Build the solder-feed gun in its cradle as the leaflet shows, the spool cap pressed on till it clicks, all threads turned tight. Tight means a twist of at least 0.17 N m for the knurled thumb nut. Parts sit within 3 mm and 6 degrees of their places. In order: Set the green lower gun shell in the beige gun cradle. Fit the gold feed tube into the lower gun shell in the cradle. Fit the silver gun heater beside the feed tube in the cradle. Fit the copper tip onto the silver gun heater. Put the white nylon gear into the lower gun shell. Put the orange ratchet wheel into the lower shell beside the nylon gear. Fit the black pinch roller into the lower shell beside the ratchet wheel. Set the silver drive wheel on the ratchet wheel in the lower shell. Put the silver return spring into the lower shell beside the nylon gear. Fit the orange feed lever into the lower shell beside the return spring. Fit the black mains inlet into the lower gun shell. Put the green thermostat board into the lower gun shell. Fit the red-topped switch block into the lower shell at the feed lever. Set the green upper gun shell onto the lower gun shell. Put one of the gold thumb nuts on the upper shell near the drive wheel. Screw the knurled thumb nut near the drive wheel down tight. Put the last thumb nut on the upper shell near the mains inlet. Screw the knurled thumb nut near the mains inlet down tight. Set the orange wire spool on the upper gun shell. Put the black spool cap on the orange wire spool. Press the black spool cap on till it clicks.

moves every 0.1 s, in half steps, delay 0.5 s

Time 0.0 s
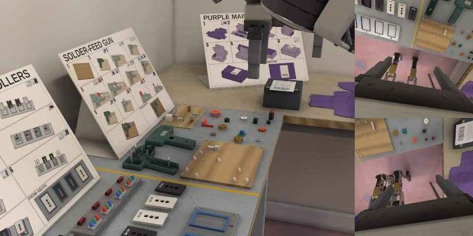C521 R592561521500600500531500595110e660524538 L541554454500600500531500595110e540510383

hold
R500494500 L500494500
R500482500e500482500 L500482500e500482500
R500464500e500464500 L500464500e500464500
R500454500e500454500 L500454500e500456500
R500450500e501450498 L500450500e502456501
R500456500e501456498 L500456500e502458501
R500462500e500462500 L500462500e500462500
R500472500e498470504 L500472500e498466499
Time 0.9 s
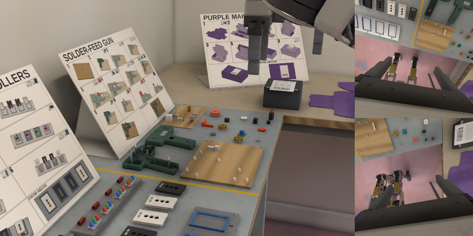C521 R592556521500600500531500595110e660519538 L541550454500600500531500595110e540506383

Re498486504 Le496478498
hold
R500500500
R500498500 L500498500
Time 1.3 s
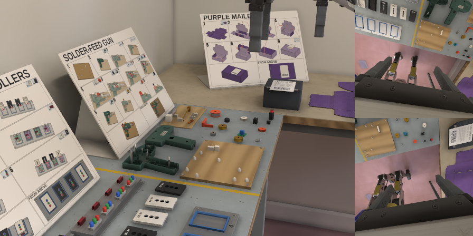C521 R592546521500600500531500595110e660509537 L541540454500600500531500595110e540497383

hold
B501500499
B507500494
B520500484
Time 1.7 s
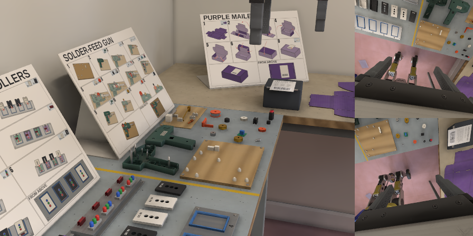C521 R592545521500600500531500595110e660508538 L541539454500600500531500595110e540494383

B534499472
R497502503 B546498462
B554498455
L499500502 B559498451
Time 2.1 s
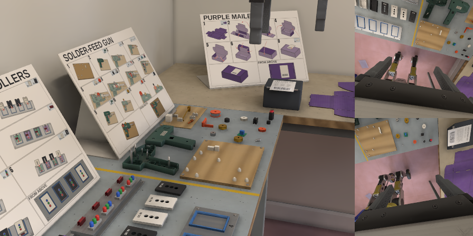C521 R592544522500600500531500595110e660508538 L541538455500600500531500595110e538494384

L499500502 B560497450
B557497452
B550498457
B540499465
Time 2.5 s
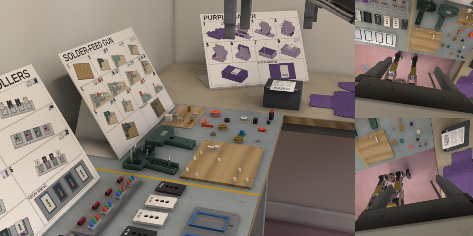C521 R586544533500600500542500591110e656508541 L528538472500600500541500591110e518494401

B529499476
B515499487
R501500498 L502498496
hold
